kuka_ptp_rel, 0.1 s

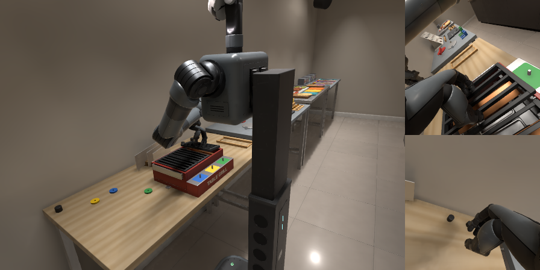R joints 12 35 -11 85 14 -62 40, 612 -430 167, 0 0 -100, 90 -43 0, 17, tips 17 30 123, 25 64 125, 6 63 124, -13 40 66. L joints 38 5 -66 87 45 -64 -16, 401 -202 146, -1 10 -100, 2 99 10, 49, tips 17 -14 124, 27 -80 125, 6 -80 124, -14 -43 56. Torso joints 875. Base. Camera -381 810 656, 57 -75 -33, -81 -58 -6

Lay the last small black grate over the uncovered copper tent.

R: PTP_REL {A1 0.03, A2 0.00, A3 0.00, A4 -0.08, A5 0.04, A6 0.05, A7 -0.03}
R: GRIP(16.3)
L: PTP_REL {A1 0.08, A2 -0.18, A3 -0.01, A4 -0.61, A5 0.13, A6 0.29, A7 -0.30}
L: GRIP(34.0)
